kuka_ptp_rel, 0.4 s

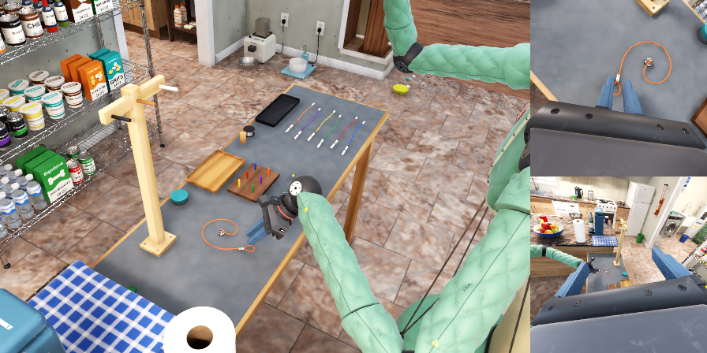R joints 66 23 -17 112 -90 79 -25, 711 -60 667, 24 94 -24, 92 -14 37, 110. L joints 15 54 -26 122 15 -92 -106, 692 451 49, 53 40 -75, 60 -80 0, 17. Torso joints 690. Camera 261 1186 985, 36 -67 -64, -87 -49 3

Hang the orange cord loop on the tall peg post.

R: PTP_REL {A1 -0.06, A2 0.01, A3 0.00, A4 0.06, A5 -0.02, A6 -0.02, A7 -0.01}
L: PTP_REL {A1 -0.26, A2 -0.77, A3 0.03, A4 -3.24, A5 -0.75, A6 2.89, A7 -0.99}
